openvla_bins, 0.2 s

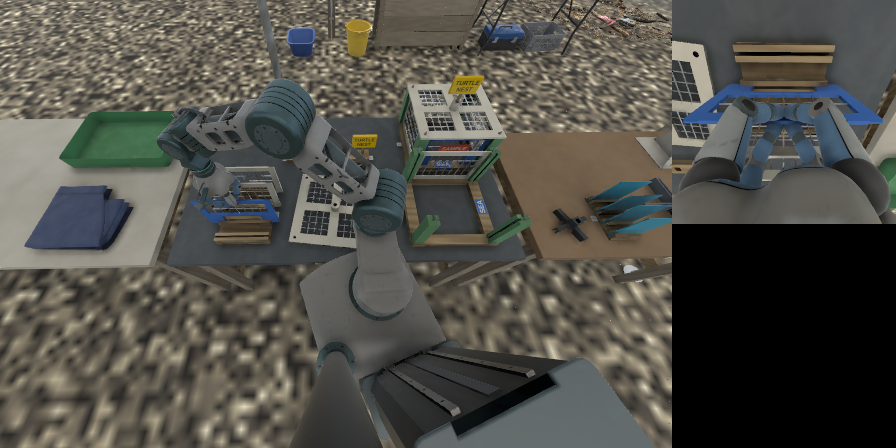R -351 -75 742, 0 44 90, -72 -62 30, 7, tips 0 -13 156, 13 0 156, 0 13 156, -13 0 157. Base. Camera 1534, 0 -44 -90

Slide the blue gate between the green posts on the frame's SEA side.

128 122 116 128 128 128 0 128 128 128 128 128 128 128 128 128 128 128 128 128 128 128
